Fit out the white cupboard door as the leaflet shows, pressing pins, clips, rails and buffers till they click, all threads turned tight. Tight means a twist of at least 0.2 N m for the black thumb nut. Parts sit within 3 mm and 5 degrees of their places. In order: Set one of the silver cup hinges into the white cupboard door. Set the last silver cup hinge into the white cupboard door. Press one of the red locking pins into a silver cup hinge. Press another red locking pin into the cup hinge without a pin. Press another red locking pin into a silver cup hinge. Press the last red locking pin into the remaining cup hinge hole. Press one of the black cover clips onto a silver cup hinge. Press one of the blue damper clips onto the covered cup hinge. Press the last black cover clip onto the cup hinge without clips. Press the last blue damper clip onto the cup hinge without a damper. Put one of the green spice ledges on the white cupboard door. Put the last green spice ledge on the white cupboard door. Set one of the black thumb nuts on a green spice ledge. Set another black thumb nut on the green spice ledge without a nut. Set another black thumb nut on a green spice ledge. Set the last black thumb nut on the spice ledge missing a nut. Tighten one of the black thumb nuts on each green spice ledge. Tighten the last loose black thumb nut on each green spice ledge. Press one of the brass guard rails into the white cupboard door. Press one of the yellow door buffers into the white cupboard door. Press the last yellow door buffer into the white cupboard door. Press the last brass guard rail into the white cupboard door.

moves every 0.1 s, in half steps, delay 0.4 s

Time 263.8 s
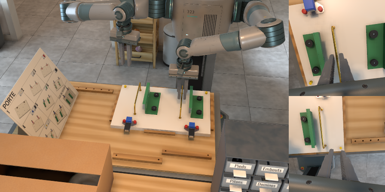C539 R479728592500600500406500534021e413683641 L544758565500600499401500513015e623664553

hold
hold
hold
hold
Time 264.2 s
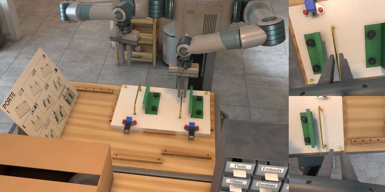C539 R479728592500600500406500534021e413683641 L544754565500600500401500513015e624662553

L502498501500500500485
hold
hold
L501498503
L501506503
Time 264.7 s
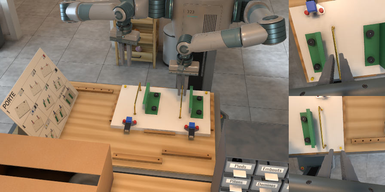C539 R479728592500600500406500534021e413683641 L544753565500600500401500513015e624661553

L501520503
L504534501
L504542501
L504538501
hold
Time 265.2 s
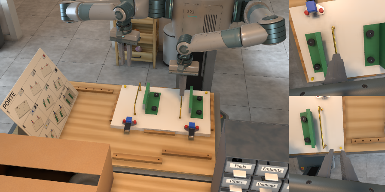C539 R479728592500600500406500534021e413683641 L543753565500600500401500513000e624662553

L504528501
L504516501
L504504501
L504492501
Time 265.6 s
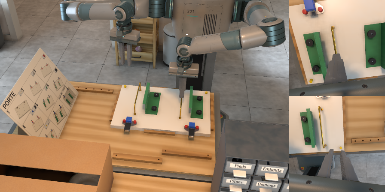C539 R479728593500600499406500534021e413683641 L543756565500600499401500513000e624664552

L504486501
hold
hold
hold
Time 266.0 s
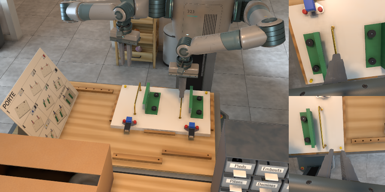C539 R479729592500600500406500534021e413683641 L543756565500600500401500513000e624664553

hold
hold
L502498501500500500515
hold
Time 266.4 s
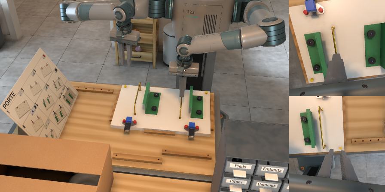C539 R479728592500600500406500534021e413683641 L544754565500600500401500513000e624663553

hold
hold
L501502503
L501514503e494502500
L501528503e492512497
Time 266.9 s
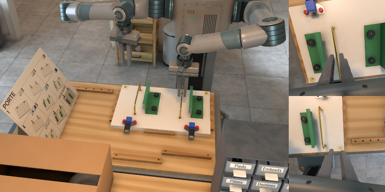C539 R479728592500600500406500534021e413683641 L544754565500600500401500513015e624663553

L502526501
L504516501
hold
hold
hold
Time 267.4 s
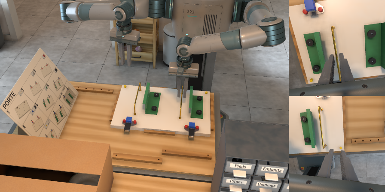C539 R479728592500600500406500534021e413683641 L543757565500600500401500513015e623664553

L501498503499500502485
hold
hold
hold
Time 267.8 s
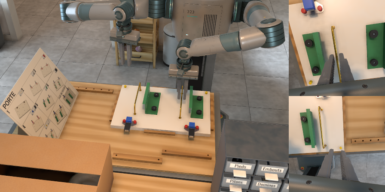C539 R479728592500600500406500534021e413683641 L544758565500600500401500513015e623664552

hold
L502496501
L502494501
hold
hold
L502494501498500499510
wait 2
L503498503500500500500
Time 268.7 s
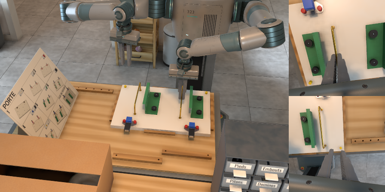C539 R479728592500600500406500534021e413683641 L544758565500600500401500513005e624664552

L503490503
L503472503
L513452500
L531436496500500500503
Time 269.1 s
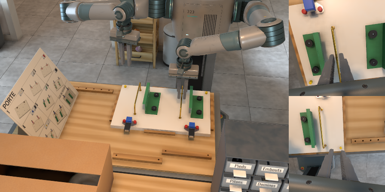C539 R479728592500600500406500534021e413683641 L544757565500600499401500513015e623663553

L558428492500500500521
L586424487
L611424481500500500518e617460517
L627426478e634462523
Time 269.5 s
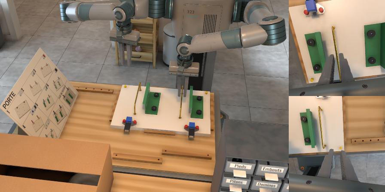C539 R479728592500600500406500534021e413683641 L545752565500600499401500513018e626660553

L633430478500500500511e638468531
L635436479e636478535
L619446482e621488536
L599458485e595494531
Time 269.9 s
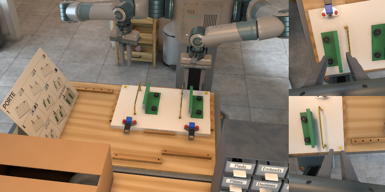C539 R479728592500600500406500534021e413683641 L561739562500600499401500513054e644653556

L567472491e560498522
hold
L515494499
hold
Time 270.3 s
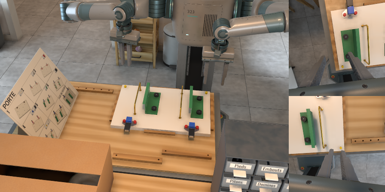C539 R479728592500600500406500534021e413683641 L581730558499600499401499513065e665650562

hold
hold
hold
hold
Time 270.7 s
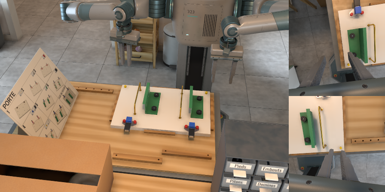C539 R479728592500600500406500534021e413683641 L585728557500600499401500513065e670650563

hold
hold
hold
hold
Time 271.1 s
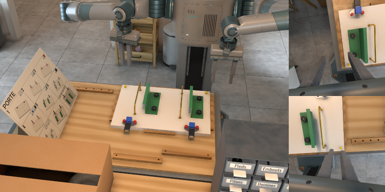C539 R479728592500600500406500534021e413683641 L585728557500600499401500513065e670650563

hold
hold
hold
hold
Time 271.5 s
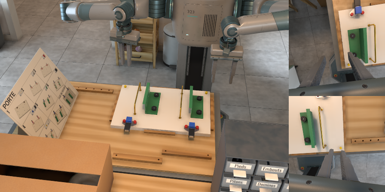C539 R479728592500600500406500534021e413683641 L585728557500600499401500513065e670650563

done
